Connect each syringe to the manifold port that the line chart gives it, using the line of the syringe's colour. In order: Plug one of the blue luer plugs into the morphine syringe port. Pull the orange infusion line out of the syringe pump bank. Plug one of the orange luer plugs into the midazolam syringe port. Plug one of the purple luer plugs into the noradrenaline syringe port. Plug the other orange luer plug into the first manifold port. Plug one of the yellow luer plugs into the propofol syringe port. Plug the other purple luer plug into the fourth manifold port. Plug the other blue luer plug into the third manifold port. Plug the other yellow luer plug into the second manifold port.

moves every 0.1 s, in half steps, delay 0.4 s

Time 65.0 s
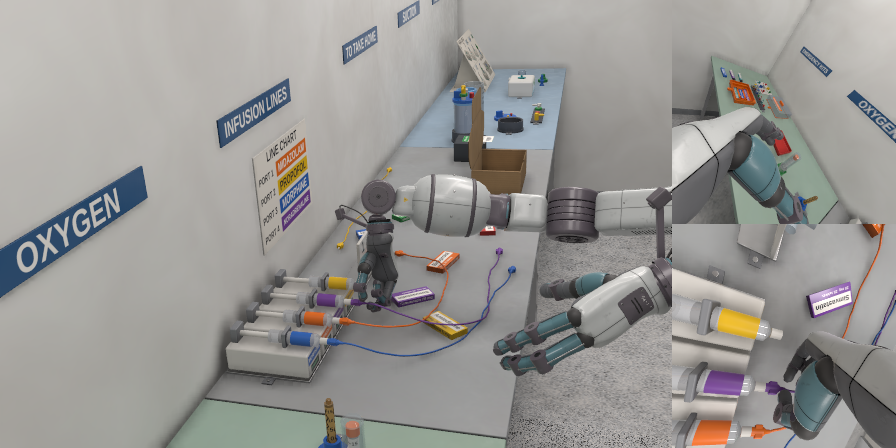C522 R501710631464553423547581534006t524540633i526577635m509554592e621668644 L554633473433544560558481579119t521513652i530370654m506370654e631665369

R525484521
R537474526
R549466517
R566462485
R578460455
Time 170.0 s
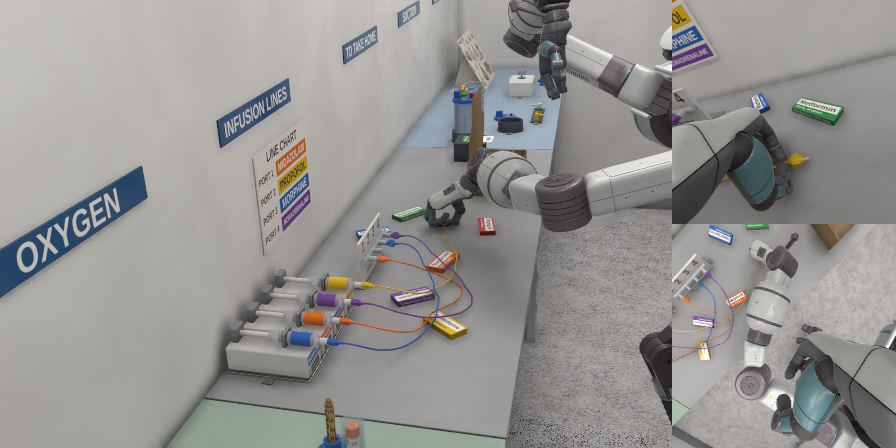C522 R626607699497551414513586550016t524533633i526583635m509555593e639595835 L565729784499598521600500506000t524454633i527433636m508446593e620666661

Lt500497499i500504498m500500496
Lm500500496
Lm500500496
Lm500500497
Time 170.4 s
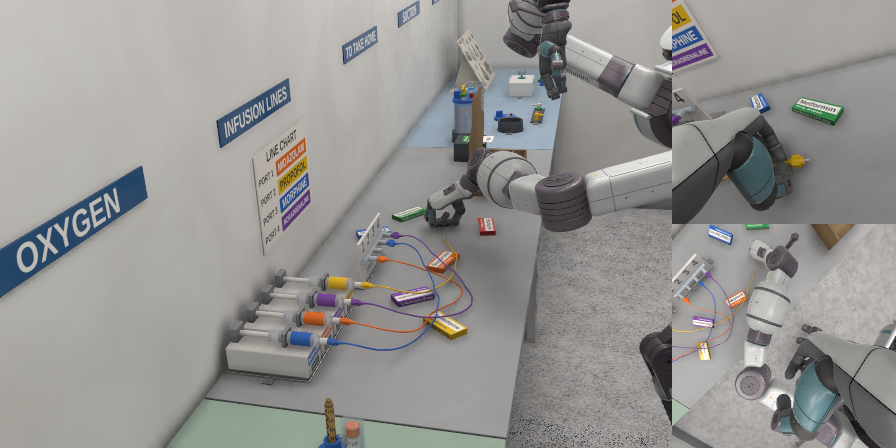C522 R626607699497551414513586550016t524533633i526583635m509555593e639595835 L565729784499598521600500506000t524453633i528434635m508446590e620666661

L500498500
L500484500
L500470498500498502500m500499499
L501460494502492510500
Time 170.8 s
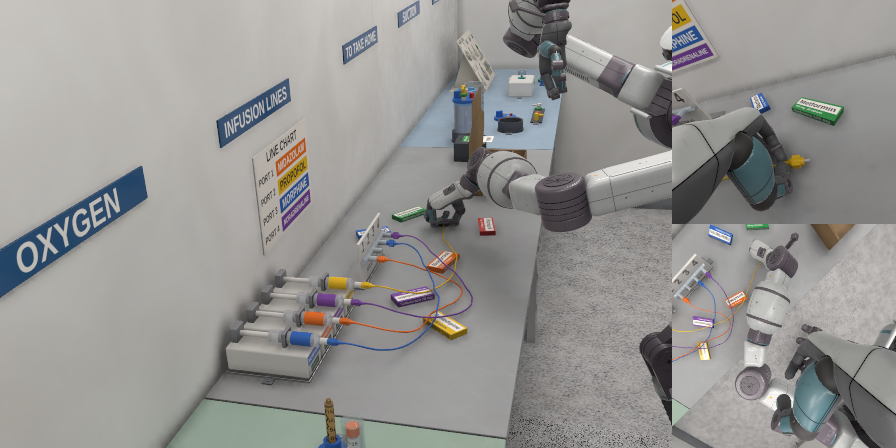C522 R626607699497551414513586550016t524533633i526583635m509555593e639595835 L565729784499598521600500506000t524453633i528434635m508446585e620666661

L504458489506482519500t500498499i500503499e502508489
L503456477510472526500e507530484
L501460461513466530500t501497499i501504498m500500499
L497466441515462527500m500500498
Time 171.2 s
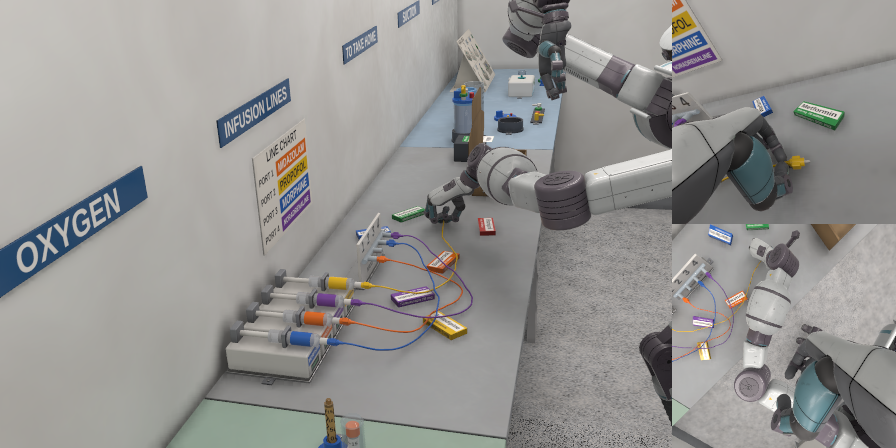C522 R626607699497551414513586550016t524533633i526583635m509555593e639595835 L565725783497598522600501508000t524453633i528434635m508446584e620664661

L495474427516460525500t501495498i501505497m500499497
L493478417519458520500t500496499i500504498e509522457
L489476410522456515500m501500500e506504454
L486474403524456507500i501504498m500501502e506502447
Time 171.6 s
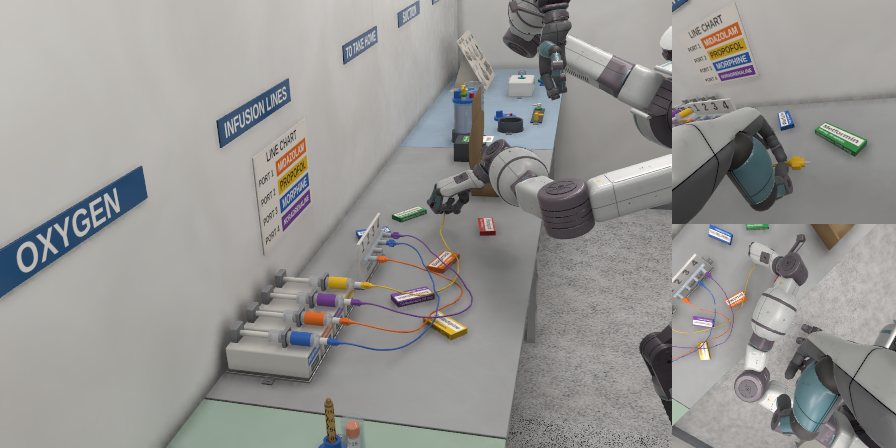C522 R626607699497551414513586550016t524533633i526583635m509555593e639595835 L564715777473592527594519530000t524454633i528434636m508445583e621668656

L482476395525456500500e512514444
L477482390523458493500m500500502e516522443
L470484390524458488500e518522445
L464490389523458482500e517522451
